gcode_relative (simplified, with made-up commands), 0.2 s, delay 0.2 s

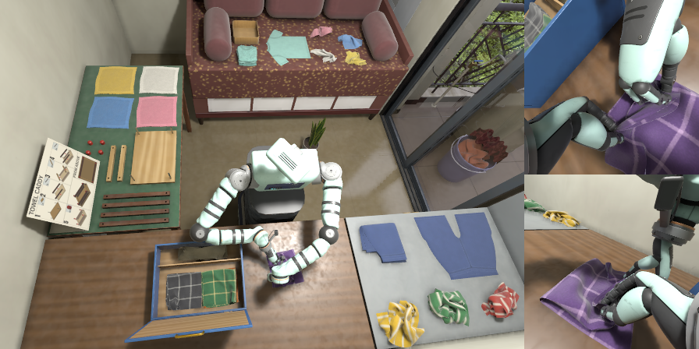R 439 -39 31, -3 46 -89, 99 13 3, 0, tips 12 34 104, 19 44 105, 3 44 105. L 533 -45 29, -2 59 -81, -2 81 59, 0, tips 13 -31 105, 16 -43 106, 4 -42 106. Base. Camera 715 -296 1580, -44 13 -89, 10 99 9

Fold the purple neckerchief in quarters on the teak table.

T1 G91 G1 X1.1 Y0.0 Z0.3 A0.0 B0.0 C0.0 S13.4
T1 M100 (thumb) -2.0 -23.0 5.0
T1 M100 (index) 0.8 20.1 3.9
T1 M100 (middle) -0.8 15.1 2.0
T2 G91 G1 X-0.2 Y-2.8 Z-1.1 A-0.9 B0.1 C0.0 S11.0
T2 M100 (thumb) -0.8 24.0 5.0
T2 M100 (index) 0.6 -23.1 4.1
T2 M100 (middle) 0.5 -18.1 3.0
